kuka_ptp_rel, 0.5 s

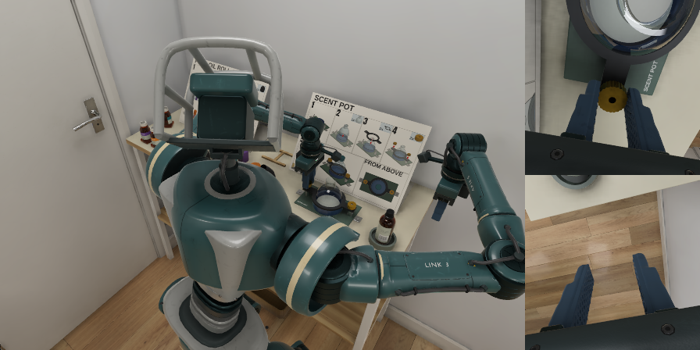R joints 94 52 -83 91 -87 101 -58, 497 -290 172, 0 0 -100, 99 13 0, 40. L joints 95 32 -103 100 94 -78 164, 453 110 64, -1 -2 -100, -99 -12 1, 25. Torso joints 391. Base. Camera -297 -415 855, 54 54 -64, 69 -72 -2

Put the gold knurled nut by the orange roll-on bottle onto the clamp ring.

R: PTP_REL {A1 -0.13, A2 -0.09, A3 -0.08, A4 -0.11, A5 -0.09, A6 -0.14, A7 -0.04}
L: PTP_REL {A1 -0.21, A2 -0.20, A3 -1.23, A4 -0.37, A5 -0.27, A6 1.29, A7 -0.22}
L: GRIP(16.4)
SET_torso({t1 1.1})
